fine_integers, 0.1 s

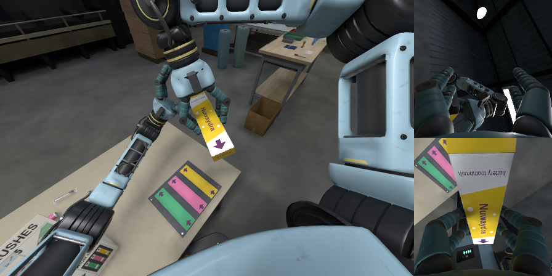R 359 -115 1331, -27 -24 -93, -3 -97 26, 46, tips 19 -31 131, 19 31 131, -19 31 131, -19 -31 131. L 527 -96 1346, 2 -69 73, 57 60 56, 101, tips 19 59 131, 19 -58 131, -19 -59 131, -19 59 131. Base. Head -20 50. Camera 127 -27 1565, 60 -22 -77, -34 -94 0
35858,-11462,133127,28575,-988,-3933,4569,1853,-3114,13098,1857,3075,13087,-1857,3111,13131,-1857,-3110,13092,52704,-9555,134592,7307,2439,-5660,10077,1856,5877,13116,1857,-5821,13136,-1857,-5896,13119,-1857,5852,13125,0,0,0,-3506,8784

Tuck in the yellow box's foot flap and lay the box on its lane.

35867,-11475,133107,28568,-993,-4008,3097,1857,-2208,12940,1957,1687,12796,-1757,1796,12885,-1857,-1697,12792,53024,-10635,133215,7068,3352,-8041,10110,1828,5873,13146,1857,-5847,13130,-1857,-5884,13098,-1857,5879,13119,-5,-4,-1,-3488,8767
